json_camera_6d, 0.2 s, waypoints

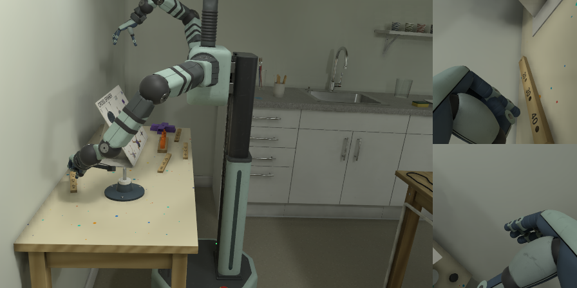R -439 -485 1868, -7 95 31, -99 -4 -9, 81, tips 13 -10 103, 18 89 104, 3 90 105, -11 90 102. L -492 113 1363, -41 78 47, 41 62 -67, 0, tips 17 -37 68, 15 -38 104, 5 -37 63, -8 -34 56. Base. Camera 620, 7 -95 -31
{"right": {"position": [-0.439, -0.485, 1.868], "rotation": [0.073, 0.316, -0.946, -0.995, -0.042, -0.091], "gripper": 0.081, "thumb": [0.013, -0.010, 0.103], "index": [0.018, 0.089, 0.104], "middle": [0.003, 0.090, 0.105], "ring": [-0.011, 0.090, 0.102]}, "left": {"position": [-0.492, 0.113, 1.363], "rotation": [0.815, 0.086, 0.573, 0.406, 0.621, -0.671], "gripper": 0.000, "thumb": [0.017, -0.037, 0.068], "index": [0.015, -0.038, 0.104], "middle": [0.005, -0.037, 0.063], "ring": [-0.008, -0.034, 0.056]}, "base": [0.000, 0.000, 0.000]}

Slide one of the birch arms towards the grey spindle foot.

{"right": {"position": [-0.440, -0.485, 1.868], "rotation": [0.074, 0.315, -0.946, -0.995, -0.042, -0.092], "gripper": 0.081, "thumb": [0.013, -0.010, 0.103], "index": [0.018, 0.089, 0.104], "middle": [0.003, 0.090, 0.105], "ring": [-0.011, 0.090, 0.102]}, "left": {"position": [-0.493, 0.108, 1.375], "rotation": [0.689, -0.043, 0.723, 0.616, 0.560, -0.554], "gripper": 0.000, "thumb": [0.018, -0.037, 0.068], "index": [0.015, -0.040, 0.104], "middle": [0.005, -0.037, 0.063], "ring": [-0.008, -0.034, 0.056]}, "base": [0.000, 0.000, 0.000]}
